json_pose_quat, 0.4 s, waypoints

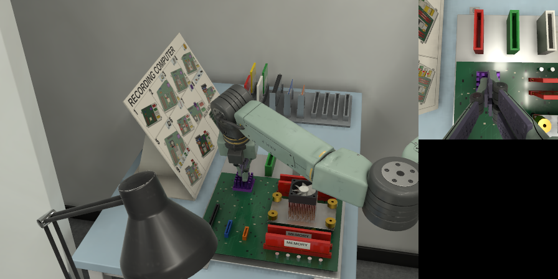R 725 36 68, 0 -37 -93, -100 -1 0, 0. Base. Camera 509 1024 809, 24 -81 -54, -97 -25 -5
{"arm": {"position": [0.725, 0.036, 0.068], "rotation": [0.135, 0.697, -0.691, 0.135], "gripper": 0.000}, "base": [0.000, 0.000, 0.000]}

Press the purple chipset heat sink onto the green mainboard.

{"arm": {"position": [0.726, 0.035, 0.056], "rotation": [0.139, 0.697, -0.690, 0.134]}}
